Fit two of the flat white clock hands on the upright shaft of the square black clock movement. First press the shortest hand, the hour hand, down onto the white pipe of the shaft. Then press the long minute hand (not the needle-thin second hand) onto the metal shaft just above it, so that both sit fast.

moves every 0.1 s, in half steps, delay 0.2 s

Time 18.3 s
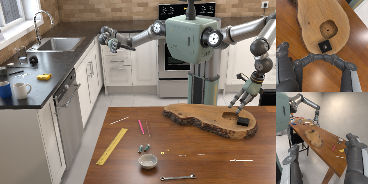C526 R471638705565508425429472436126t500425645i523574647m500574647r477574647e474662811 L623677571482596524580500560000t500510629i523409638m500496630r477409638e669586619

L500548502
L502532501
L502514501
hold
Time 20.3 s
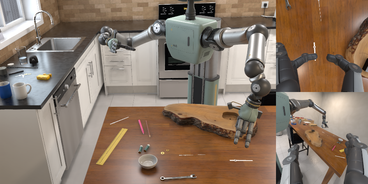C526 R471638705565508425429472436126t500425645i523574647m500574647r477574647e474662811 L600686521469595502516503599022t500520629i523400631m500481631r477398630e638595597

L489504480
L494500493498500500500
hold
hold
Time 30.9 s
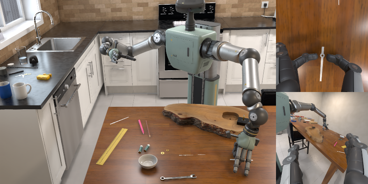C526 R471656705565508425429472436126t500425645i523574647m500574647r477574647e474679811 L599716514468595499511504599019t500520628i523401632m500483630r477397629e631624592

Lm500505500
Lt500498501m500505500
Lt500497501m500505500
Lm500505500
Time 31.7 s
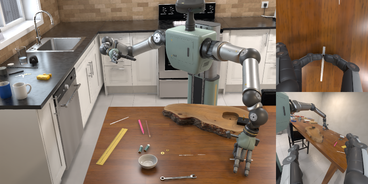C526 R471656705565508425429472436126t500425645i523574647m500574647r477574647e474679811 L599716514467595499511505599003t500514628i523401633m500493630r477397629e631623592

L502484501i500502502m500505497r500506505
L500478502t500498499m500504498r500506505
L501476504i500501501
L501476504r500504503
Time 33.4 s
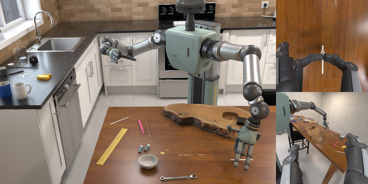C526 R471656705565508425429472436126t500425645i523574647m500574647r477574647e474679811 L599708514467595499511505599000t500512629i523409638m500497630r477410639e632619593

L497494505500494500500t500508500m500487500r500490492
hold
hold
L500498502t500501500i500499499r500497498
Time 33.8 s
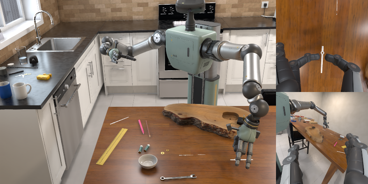C526 R471656705565508425429472436126t500425645i523574647m500574647r477574647e474679811 L599706514468595498506504600015t500518629i523400631m500485630r477399631e633618594

hold
Lr500497498
hold
hold
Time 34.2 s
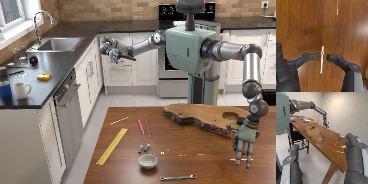C526 R471656705565508425429472436126t500425645i523574647m500574647r477574647e474679811 L599706514468595497505504600021t500520629i523398629m500482630r477398630e633618594

L502512501499500502500
L503526503499498502500
L505534503
L504532501
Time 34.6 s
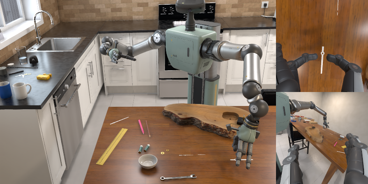C526 R471656705565508425429472436126t500425645i523574647m500574647r477574647e474679811 L598707514467594497505505600021t500520629i523398629m500482630r477398630e633619594

L502526501
L500516502
L501510504
L503512503
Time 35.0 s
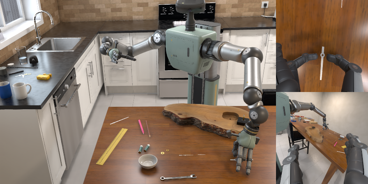C526 R471656705565508425429472436126t500425645i523574647m500574647r477574647e474679811 L599715514467594497504505600021t500520629i523398629m500482630r477398630e634622593

Lr500501501
hold
hold
Lt500502503
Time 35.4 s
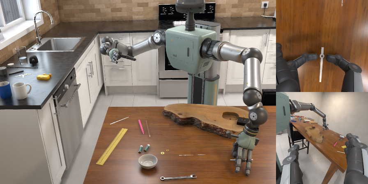C526 R471656705565508425429472436126t500425645i523574647m500574647r477574647e474679811 L599716514467594496504505600020t500519627i523398629m500482630r477398630e634623593

hold
L504504501
L504500501t500502504
L506500501
Lt500502503
L506508501r500499498
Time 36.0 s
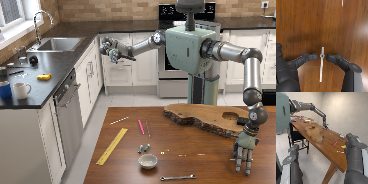C526 R471656705565508425429472436126t500425645i523574647m500574647r477574647e474679811 L599715514467594497504505600020t500520628i523398629m500482630r477398630e634623593

L506514501
Lr500498498
L506514501
hold
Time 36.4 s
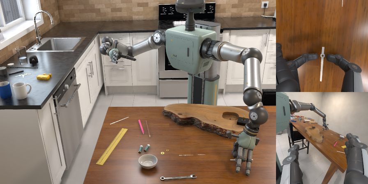C526 R471656705565508425429472436126t500425645i523574647m500574647r477574647e474679811 L599715514466594497504505600020t500520629i523398629m500482630r477400631e634623592

Lr500497497
Lt500500501m500501500r500498498
Lt500496501m500505501
Lm500505500
Lt500496501m500505500
Lm500505500
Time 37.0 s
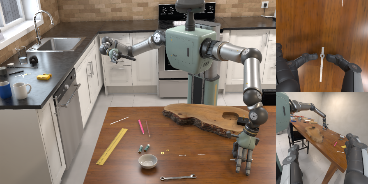C526 R471656705565508425429472436126t500425645i523574647m500574647r477574647e474679811 L599716514467594497504505600019t500519628i523398629m500483630r477399630e633623592

Lt500498501m500505500
Lt500498501m500505500
Lt500497501m500505500
Lm500505500
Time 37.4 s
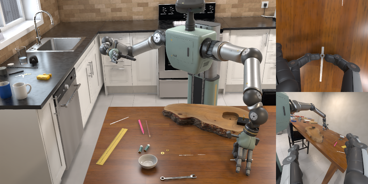C526 R471656705565508425429472436126t500425645i523574647m500574647r477574647e474679811 L599716514467594496504505600009t500516628i523398629m500489631r477399630e634623593

Lt500497501m500504500
Lt500501501m500501500
Lt500499500i500502502m500503498r500501500
Li500504504m500505497r500504503
Lt500498500i500506505r500506505
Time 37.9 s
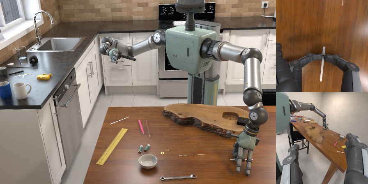C526 R471656705565508425429472436126t500425645i523574647m500574647r477574647e474679811 L599716514467594496504506600003t500514628i523398629m500493630r477399630e634623593

Li500506505r500507506
Li500506505r500507506
Li500506505r500507506
Li500507505
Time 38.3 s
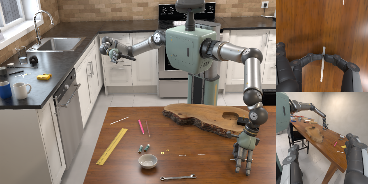C526 R471656705565508425429472436126t500425645i523574647m500574647r477574647e474679811 L599716513467594495504507600003t500514627i523403634m500493630r477401632e634623593

hold
L505502505
L505492505i500503502r500508506
L503486503t500497500i500504502
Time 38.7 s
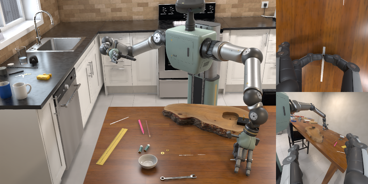C526 R471656705565508425429472436126t500425645i523574647m500574647r477574647e474679811 L599716513467594495504507600003t500514627i523411639m500493630r477401632e634623593

L503480505
L501478506t500496498m500505498r500506504
L501476504t500498499i500502501r500504503
L500476502t500498499i500502501m500503499r500504502
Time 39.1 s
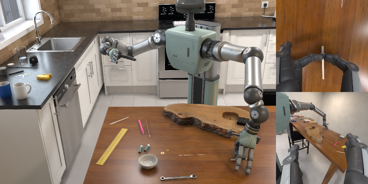C526 R471656705565508425429472435126t500425645i523574647m500574647r477574647e474679811 L600713514467594496504505600000t500513628i523415642m500496628r477408638e635622593

L500480502i500502501m500503499r500503502
L500486502t500498499i500502501r500501500
Lt500497499r500503501
Lm500503499
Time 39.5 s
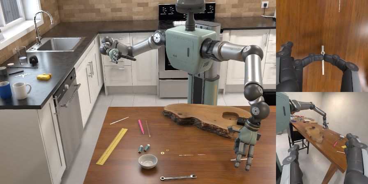C526 R471656705565508425429472435126t500425645i523574647m500574647r477574647e474679811 L600709514467594497504505600000t500512628i523417642m500498629r477412640e634620594

Lt500499500i500498499m500501500
Lt500499500i500496498r500498499
Li500494497m500502500r500496498
Li500495497r500496498
L500494502500498500500i500496497m500501499r500496498
L499486502500492500500t500502500i500493495m500495500r500493496
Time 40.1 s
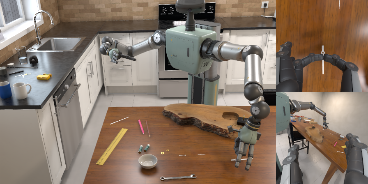C526 R471656705565508425429472436126t500425645i523574647m500574647r477574647e474679811 L600708514467594497504505600000t500512629i523414641m500497630r477413641e634619594

L497484503500486500500t500506500i500488492m500488501r500489492
L497490505500486500500t500508501i500487491m500485501r500490492
L497496503500490498500t500507500r500495496
Lr500494494
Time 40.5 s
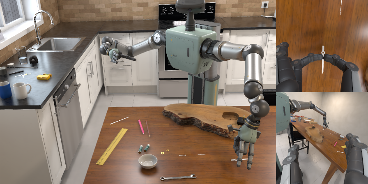C526 R471656705565508425429472436126t500425645i523574647m500574647r477574647e474679811 L599707513467594495498505600003t500513629i523406636m500493630r477405636e635618594

L500498502500498500500t500502500r500496496
Lr500496496
Li500498498
Lr500496496
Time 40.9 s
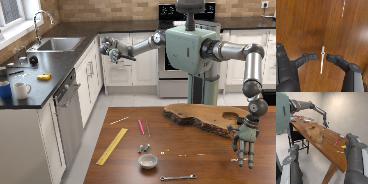C526 R471656705565508425429472436126t500425645i523574647m500574647r477574647e474679811 L599706513468595493494505600020t500520629i523399630m500482631r477401632e636618594

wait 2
L501512504500502500500
L503526505r500496496
L503534505500502500500
L503532503
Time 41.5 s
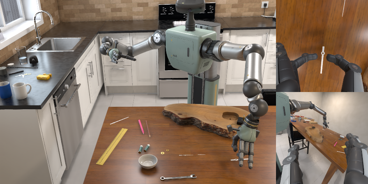C526 R471656705565508425429472436126t500425645i523574647m500574647r477574647e474679811 L599708514468594494494505600021t500520629i523399631m500482631r477402633e636619594

L503526503r500494494
L500516502
L500512502r500496496
L501512504r500497497
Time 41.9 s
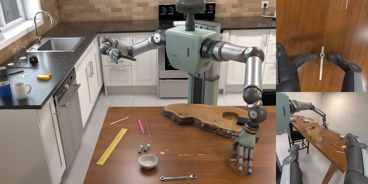C526 R471656705565508425429472436126t500425645i523574647m500574647r477574647e474679811 L600715514468595494495504600021t500520629i523399631m500482631r477402633e636622593

L502512501r500497497
Lr500497497
Lt500501502r500497497
Lr500497496
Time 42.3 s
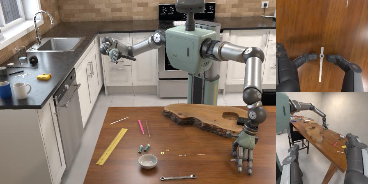C526 R471656705565508425429472436126t500425645i523574647m500574647r477574647e474679811 L599716514468594493495505600020t500519627i523399631m500482631r477399631e636623593

Lt500502503
L504504501r500497496
L504500501r500496496
L504500501t500502503r500496495
L506502501t500502503r500496495
L506506501r500496495
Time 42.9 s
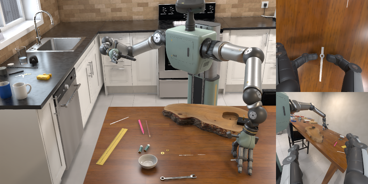C526 R471656705565508425429472436126t500425645i523574647m500574647r477574647e474679811 L599715514468594494495505600021t500520628i523399631m500482630r477399630e636623593

L504512501r500498498
L504514501500502500500r500499499
Lr500502502
hold
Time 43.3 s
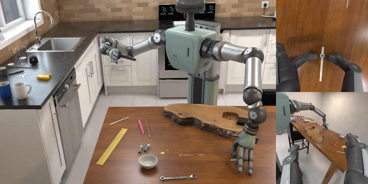C526 R471656705565508425429472436126t500425645i523574647m500574647r477574647e474679811 L599715514468594494495505600021t500520629i523399631m500482630r477399630e636623593

Lr500501501
Lt500500502i500498498m500502500r500498498
L506512501t500496501m500505500
L506510501
Li500498498m500505500r500499499
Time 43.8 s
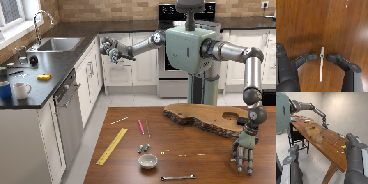C526 R471656705565508425429472436126t500425645i523574647m500574647r477574647e474679811 L599715514467594494496505600020t500520628i523399631m500482630r477399630e635623593

Lt500497501m500505500
Lm500505500
Lt500497501m500505500
Lt500497501m500505500
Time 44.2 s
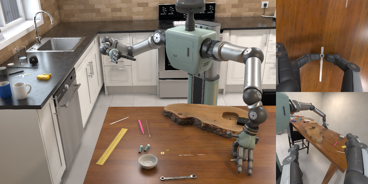C526 R471656705565508425429472436126t500425645i523574647m500574647r477574647e474679811 L600716514468594494496505600010t500516628i523400631m500488631r477398630e636623593

Lt500497501m500505500
Lt500501501m500501500
Lt500499500i500499499m500503498r500500499
L504500499t500498499i500502502m500505497r500503503
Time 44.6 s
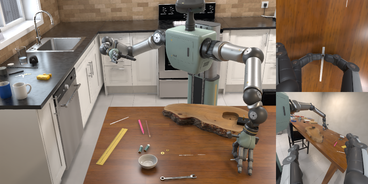C526 R471656705565508425429472436126t500425645i523574647m500574647r477574647e474679811 L600716514468594494496505600005t500515628i523400631m500492631r477398630e636623593

L504490501i500505504r500506505
L504484501t500497499i500506504m500505497r500507505
L503478503t500496498i500505504m500505497r500507505
L501476504t500497499i500505503m500504498r500505504
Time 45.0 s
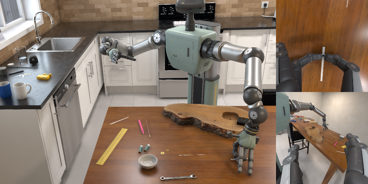C526 R471656704565508425429472435126t500425645i523574647m500574647r477574647e474679811 L600715514468595494496505600005t500515629i523403634m500493631r477402633e636622593

L501476504i500504503r500505503
L500476502t500499500i500501501m500501500r500503502
L500478502t500498501i500489491m500500502r500490491
Lt500496501r500487490
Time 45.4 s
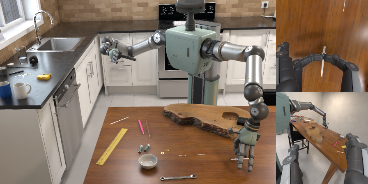C526 R471656705565508425429472436126t500425645i523574647m500574647r477574647e474679811 L600710514467594494496505600000t500513628i523409638m500496629r477409639e636620594

L500494502t500495501
Lt500495500i500494495
Lt500499499
Lt500498499i500498498m500504498r500503502
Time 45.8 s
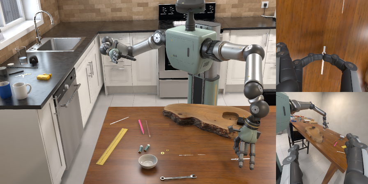C526 R471656705565508425429472436126t500425645i523574647m500574647r477574647e474679811 L600708514468594494496505600000t500510629i523402633m500495631r477398629e636619594

Lt500499498i500502501r500504504
L501496504i500503503r500504504
L499492506500502500500t500501499i500501501m500499499r500501501
L498488511500504500500t500506500i500498498m500492500r500499499
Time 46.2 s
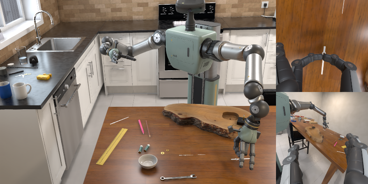C526 R471656705565508425429472436126t500425645i523574647m500574647r477574647e474679811 L600708514468594494496505600000t500510629i523401632m500496631r477400631e636619594

L498490509t500510501i500496497m500487500r500497497
Lt500509500m500488500
hold
Lm500496500
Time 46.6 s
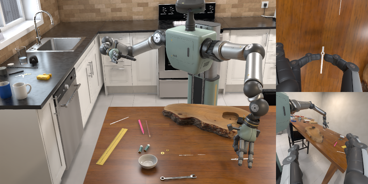C526 R471656705565508425429472436126t500425645i523574647m500574647r477574647e474679811 L600707515467594495498505600011t500516629i523399630m500487631r477402633e637618595

hold
L501496504
hold
hold
L502506501500500492500
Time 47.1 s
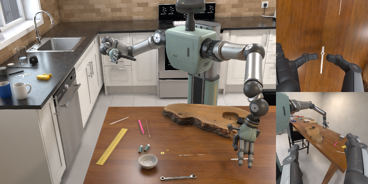C526 R471656705565508425429472436126t500425645i523574647m500574647r477574647e474679811 L600706515468594495498505600020t500520629i523397629m500482631r477402633e637618595

L502514501502500481500
L501518504502500473500
L501520504501500471500
L501524504499500480500
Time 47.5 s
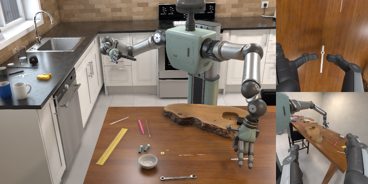C526 R472656705565508425429472436126t500425645i523574647m500574647r477574647e474679811 L600708515474596496498504600021t500520629i523397629m500482631r477402633e632617594

L501526504500500490500
L503522503
L502516501
L500508502500500500500
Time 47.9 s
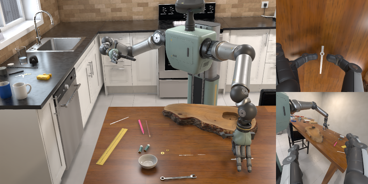C526 R471656705565508425429472436126t500425645i523574647m500574647r477574647e474679811 L600714515489599496498503600021t500520629i523397629m500482631r477402633e624618592

Lr500498498
Lr500497498
Lt500501501r500497497
Lt500499501m500501500r500496496
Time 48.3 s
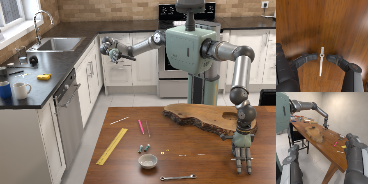C526 R471656705565508425429472436126t500425645i523574647m500574647r477574647e474679811 L601716515490599496499503600020t500520628i523397629m500482630r477401632e623619592

L500504502t500496501m500505500
hold
L502504500t500496501
Lt500497501m500504500
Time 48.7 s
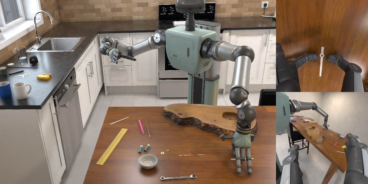C526 R471656705565508425429472436126t500425645i523574647m500574647r477574647e474679811 L601716515490599497499503600018t500519628i523397629m500483630r477398629e623620591

Lm500504500
L502504501t500498501m500504500
Lt500497501m500504501
Lt500497501m500504501r500500501
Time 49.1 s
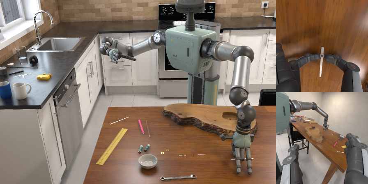C526 R471656705565508425429472436126t500425645i523574647m500574647r477574647e474679811 L600716515490599497499503600009t500515628i523397629m500488630r477397629e623620591

Lt500497501m500504500
Lt500501500i500501501m500502499r500501501
Lt500498499i500504503m500505497r500504504
Li500506505r500506505
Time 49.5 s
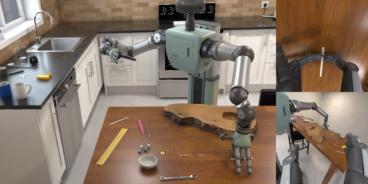C526 R471656705565508425429472436126t500425645i523574647m500574647r477574647e474679811 L600716515490599497499503600005t500514629i523397629m500491631r477396628e623620591

Lt500497499i500506505r500507505
Li500506505r500507505
Lt500496499i500506505m500506497r500506505
Lt500494497i500507505m500510494r500506505
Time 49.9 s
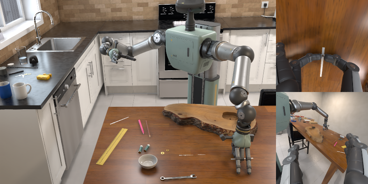C526 R471656705565508425429472436126t500425645i523574647m500574647r477574647e474679811 L600716515490599496499503600005t500514628i523402633m500491630r477402633e623620591

L502504501t500493496i500506504m500512493
Li500504503r500507505
L503504503t500492496i500505503r500507505
Li500505503
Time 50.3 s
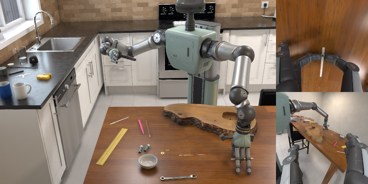C526 R471656705565508425429472436126t500425645i523574647m500574647r477574647e474679811 L600716515490599496499504600005t500514628i523408638m500491630r477404635e623619592

Li500503502
Li500505503
hold
hold
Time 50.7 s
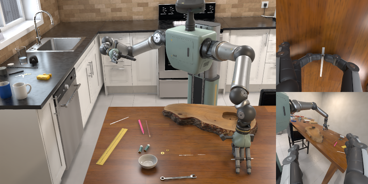C526 R471656705565508425429472436126t500425645i523574647m500574647r477574647e474679811 L600716515490599495499505600005t500514628i523410639m500491631r477405635e624619592

L503502505
L503500505t500494497i500505503m500510494r500507505
L503498505
L501494506i500505503
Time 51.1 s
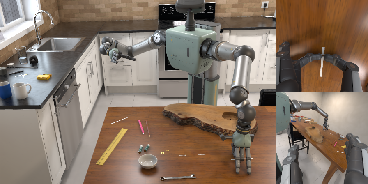C526 R471656705565508425429472436126t500425645i523574647m500574647r477574647e474679811 L600716515490599495499505600005t500514629i523411640m500491631r477405636e624619592

L501492506m500509495
L501488504i500504502
L501484504
L501480504t500495497i500502501r500503502
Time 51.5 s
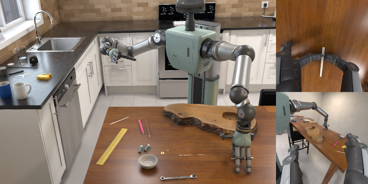C526 R471656705565508425429472436126t500425645i523574647m500574647r477574647e474679811 L600715515490599496499504600005t500514629i523414642m500491631r477408638e624619592

L503478503i500503501
L502478501
L500482502
L500486502i500503501m500508495
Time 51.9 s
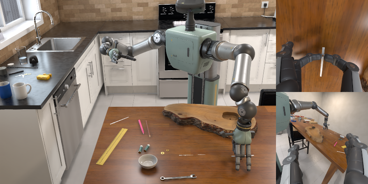C526 R471656705565508425429472436126t500425645i523574647m500574647r477574647e474679811 L601711515490599497499503600005t500514629i523418643m500491631r477412641e623617592

L502490501
hold
L501498504
hold
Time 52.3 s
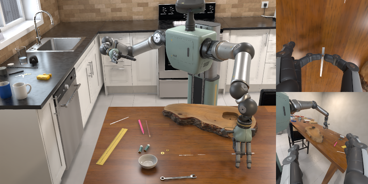C526 R471656705565508425429472436126t500425645i523574647m500574647r477574647e474679811 L601708515490599497499503600005t500514629i523421645m500491631r477413641e623616593

hold
L505480511500502500500
L511458522500508500500
L517438539502516501500
